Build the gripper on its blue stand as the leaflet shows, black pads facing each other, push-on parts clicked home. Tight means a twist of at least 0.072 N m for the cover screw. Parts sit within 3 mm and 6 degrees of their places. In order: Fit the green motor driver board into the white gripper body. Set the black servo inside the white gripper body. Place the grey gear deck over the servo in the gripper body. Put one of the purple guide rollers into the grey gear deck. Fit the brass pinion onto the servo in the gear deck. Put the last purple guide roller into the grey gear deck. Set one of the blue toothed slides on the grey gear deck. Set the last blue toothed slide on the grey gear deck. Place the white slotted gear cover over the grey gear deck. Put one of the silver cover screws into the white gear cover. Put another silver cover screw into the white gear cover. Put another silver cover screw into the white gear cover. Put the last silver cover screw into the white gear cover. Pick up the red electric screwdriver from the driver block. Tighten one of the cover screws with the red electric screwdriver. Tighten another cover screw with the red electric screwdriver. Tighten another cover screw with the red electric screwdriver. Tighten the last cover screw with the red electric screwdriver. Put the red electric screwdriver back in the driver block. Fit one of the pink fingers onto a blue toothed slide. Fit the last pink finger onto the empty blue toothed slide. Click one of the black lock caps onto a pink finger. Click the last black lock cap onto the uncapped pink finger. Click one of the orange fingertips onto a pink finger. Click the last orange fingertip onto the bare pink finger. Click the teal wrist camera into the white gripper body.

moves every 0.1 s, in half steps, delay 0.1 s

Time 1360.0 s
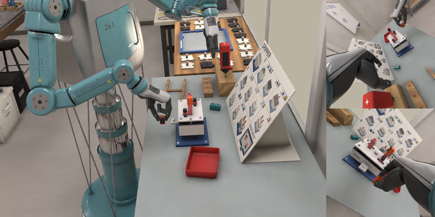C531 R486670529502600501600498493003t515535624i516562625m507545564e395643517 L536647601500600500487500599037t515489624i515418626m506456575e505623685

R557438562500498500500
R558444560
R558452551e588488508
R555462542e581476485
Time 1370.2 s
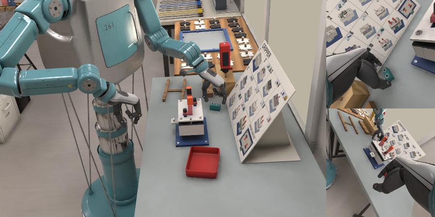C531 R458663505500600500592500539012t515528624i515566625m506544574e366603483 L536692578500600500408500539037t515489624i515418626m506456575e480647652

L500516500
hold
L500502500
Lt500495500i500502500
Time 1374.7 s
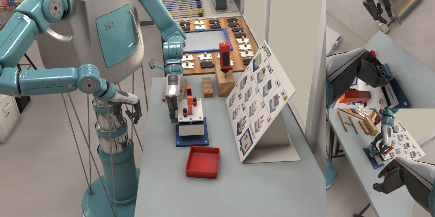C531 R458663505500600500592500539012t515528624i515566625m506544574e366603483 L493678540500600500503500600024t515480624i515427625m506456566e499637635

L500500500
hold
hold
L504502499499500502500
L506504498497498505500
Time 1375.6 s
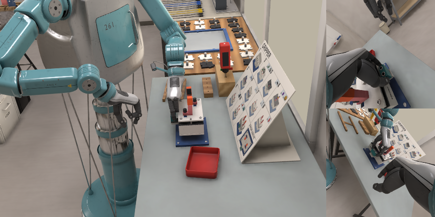C531 R458663505500600500592500539012t515528624i515566625m506544574e366603483 L494679539498600499502501600024t515480624i515427625m506456566e499637635

hold
L500502500502500501500
L500504500
L500506500
L500506500
L500504500
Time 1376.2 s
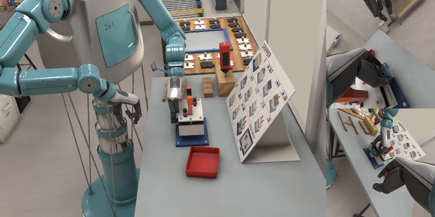C531 R458663505500600500592500539012t515528624i515566625m506544574e366603483 L494679539497600500502500600024t515480624i515427625m506456566e499637635

L500502500
hold
hold
L500502500t501492499i501508498
L500504500t501485498i501515497
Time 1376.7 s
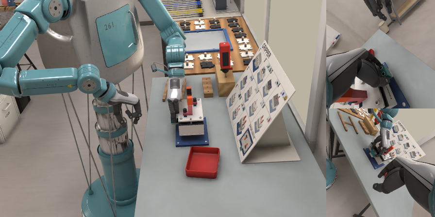C531 R458663505500600500592500539012t515528624i515566625m506544574e366603483 L494680539497600500502500600024t515480624i515427625m506456566e499638635

L500506500t502478495i502521495m500499499
L500508500m500499498
L500512500t502478495i503521495
L501516502m500500498
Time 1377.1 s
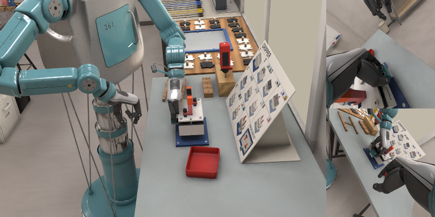C531 R458663505500600500592500539012t515528624i515566625m506544574e366603483 L494681539498600499503501600023t515480624i515429625m506455564e499638635

L502522501
L502530501
L503530503
hold
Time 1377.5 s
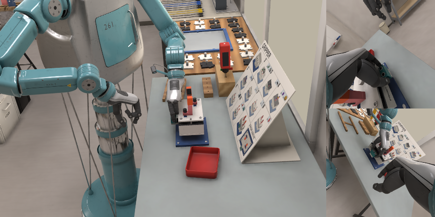C531 R457663505500600500592500539012t515528624i515566625m506544574e366603483 L494681539498600498503502600023t515481624i515430625m506456563e499638635

hold
L504518505t502480496i502516496
L504506505t502483497i502513497
L503502503t502485497i502512497
L503498503t501487498i501511498
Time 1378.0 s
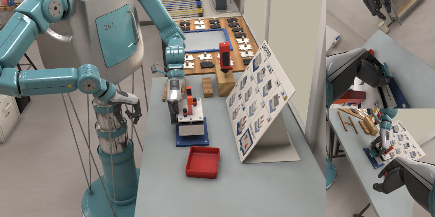C531 R458663505500600500592500539012t515528624i515566625m506544574e366603483 L494681539498600500503500600024t515481624i515429625m506455563e499638635

L501496504t501488498i501510498
L501494502500500500500t500489498i501510498
L500496500t501490499i502510498
Lt500491499
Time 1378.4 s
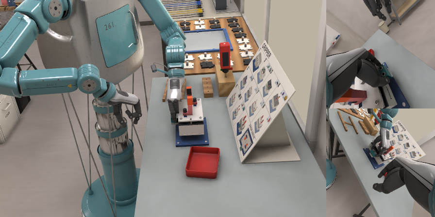C531 R458663505500600500592500539012t515528624i515566625m506544574e366603483 L494680539498600500503500600024t515480624i515428626m506455563e499638635

L500498500i501509498
hold
L500498500
L500492500
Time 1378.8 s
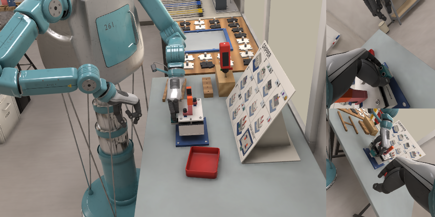C531 R458663505500600500592500539012t515528624i515566625m506544574e366603483 L494680539498600500503500600024t515480625i515428625m506455563e499638635

L500488500
L500490500t501491499
hold
hold
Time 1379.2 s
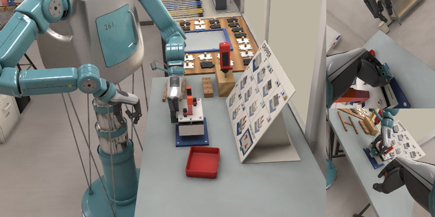C531 R458663505500600500592500539012t515528624i515566625m506544574e366603483 L494678539498600500503500600024t515481625i515428625m506455563e500637635

hold
L500504500
L499504498501500502500
L499504498
hold
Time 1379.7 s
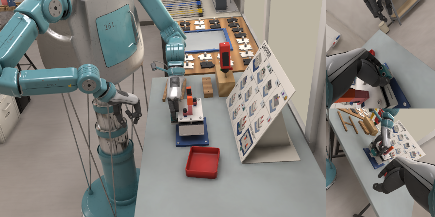C531 R458663505500600500592500539012t515528624i515566625m506544574e366603483 L494679539497600500503500600024t515481625i515428625m506455563e499637634

hold
hold
L500500500502500499500
hold
L500504500
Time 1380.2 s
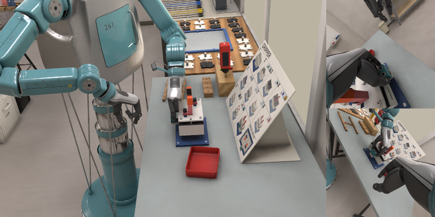C531 R458663505500600500592500539012t515528624i515566625m506544574e366603483 L494679539497600501503499600024t515481625i515428625m506455563e500637634

L500506500
L500506500
L500504500
hold
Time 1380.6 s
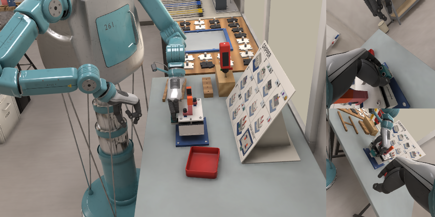C531 R458663505500600500592500539012t515528624i515566625m506544574e366603483 L494680539497600501503499600024t515481625i515428625m506455563e499637634

hold
hold
L500502500t500485497i502515497m500500501
L500506500t501477495i503522494
L500508500t501475494i503524493
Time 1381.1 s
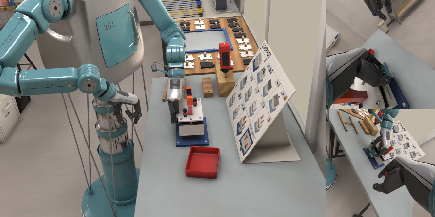C531 R458663505500600500592500539012t515528624i515566625m506544574e366603483 L494680539497600501503499600023t515480625i515429625m506455563e499637634

L500508500t502474493i503525492
L501510502m500499500
L502516501502500499500
L502526501i504524493
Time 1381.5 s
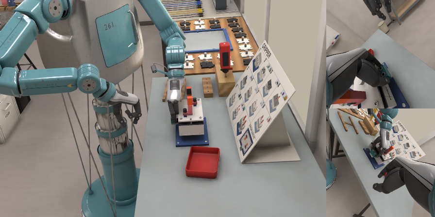C531 R457663505500600500592500539012t515528624i515566625m506544574e366603483 L494681539498600500503500600023t514480624i514430625m506455563e499638634

L502534501
L503534503
hold
hold
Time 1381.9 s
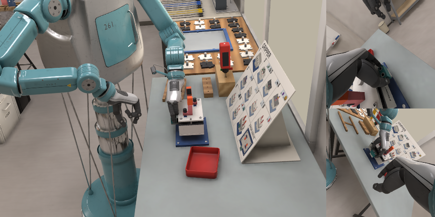C531 R457663505500600500592500539012t515528624i515566625m506544574e366603483 L494682539499600500503500600024t514482624i515431625m506455563e498638634

hold
L503516503t503477495i503517495
L503502503t503480496i503514497
L503498503t502483497i502512497
L503496503t502485498i502511498
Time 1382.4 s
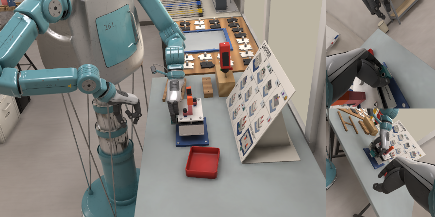C531 R458663505500600500592500539012t515528624i515566625m506544574e366603483 L494681539498600501503499600024t514481624i515430625m506455563e499638634

L502492501t502486498m501500500
L502490501t502488498i502511498
Lt501489498i501511498
Lt501490498i501511498
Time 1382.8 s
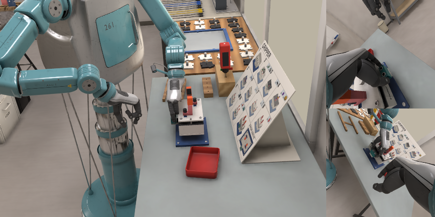C531 R458663505500600500592500539012t515528624i515566625m506544574e366603483 L494681539498600502503498600024t515480625i515428626m507455563e499638634

L502494499i501510498
hold
Lt500491499
L502496499
L502498499t500494499i501508499
Lt500498500i500502500
Lt500500499i500499500
Lt500501500i500499500
Lt500501500i500498500
Lt500502500i500497500
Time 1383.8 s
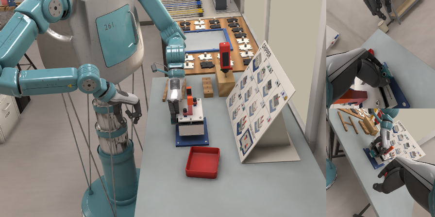C531 R458663505500600500592500539012t515528624i515566625m506544574e366603483 L494680539498600501503499600027t515482625i515426626m507455563e499637634

Lt500504500i500494500m500500502
Li500496500m500501505
Lt500501500m499502507
Lm499501507
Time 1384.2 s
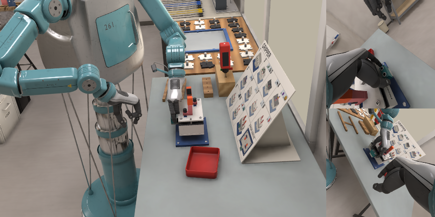C531 R458663505500600500592500539012t515528624i515566625m506544574e366603483 L494680539498600502503499600032t515486625i515421626m507456566e499637634

Lm499499506
Lm500500505
Lm500500505
Lm500500505
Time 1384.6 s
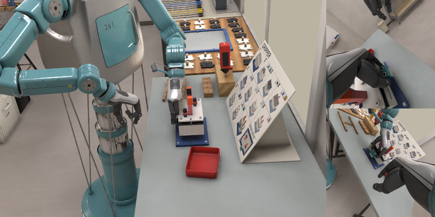C531 R458663505500600500592500539012t515528624i515566625m506544574e366603483 L494680539498600502503499600031t515485625i515421626m506456574e499637634

hold
L500498500
L500478500m500500501
L500456500m500500499
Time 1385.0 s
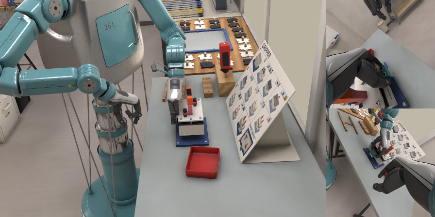C531 R458663505500600500592500539012t515528624i515566625m506544574e366603483 L494680539498600502503498600031t515485625i515421626m506456578e500637634

L500442500
L501440502m500500498
L502450508m500500498
L504464520m500500498
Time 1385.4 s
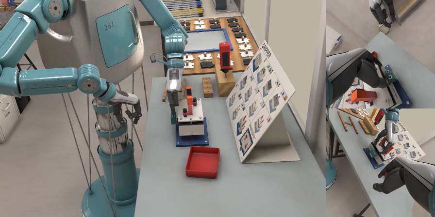C531 R458663505500600500592500539012t515528624i515566625m506544574e366603483 L494668539498600501503499600031t515485625i515421626m506456576e503635633

L512476545
L519484567500498500500
L523492587500496500500
L528494598
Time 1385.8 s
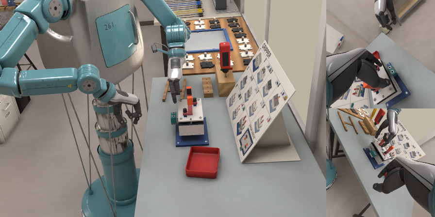C531 R458663505500600500592500539012t515528624i515566625m506544574e366603483 L497663548498600501502499600031t515485625i515421626m506456575e505635640

L532498603499498498500
L536500604499496498500
L538502601
L539504601500498500500
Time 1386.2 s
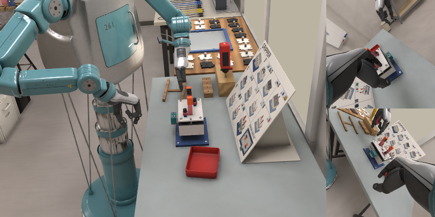C531 R458663505500600500592500539012t515528624i515566625m506544574e366603483 L505662572499600500499500600031t515485625i515421626m506456575e507629669

L543504600500496500500
L545504597
L545502591500498500500
L545502585500498500500
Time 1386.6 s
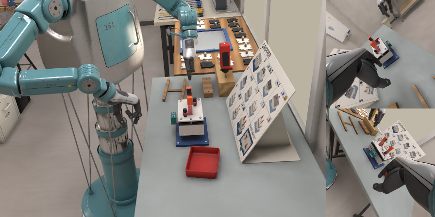C531 R458663505500600500592500539012t515528624i515566625m506544574e366603483 L514663593499600500497500600031t515485625i515421626m506456575e507616691

L539500572502496499500
L531500560
L522500545
L517500535
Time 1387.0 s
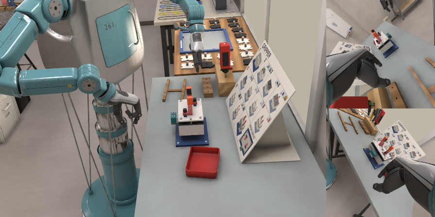C531 R458663505500600500592500539012t515528624i515566625m506544574e366603483 L522663608500600500496500600031t515485625i515421626m506456575e506602701

L508500519
hold
hold
hold
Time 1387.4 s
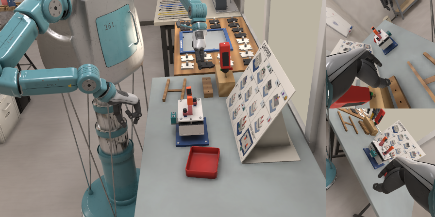C531 R458663505500600500592500539012t515528624i515566625m506544574e366603483 L524663611500600500495500600031t515485625i515421626m506456575e506600702

hold
hold
hold
hold
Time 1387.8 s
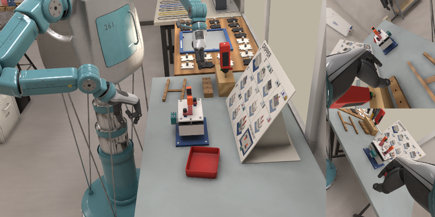C531 R458663505500600500592500539012t515528624i515566625m506544574e366603483 L524663611500600500495500600031t515485625i515421626m506456575e506600702

hold
hold
hold
hold
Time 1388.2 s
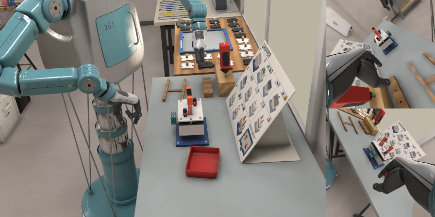C531 R458663505500600500592500539012t515528624i515566625m506544574e366603483 L524663611500600500496500600031t515485625i515421626m506456575e506600702

done
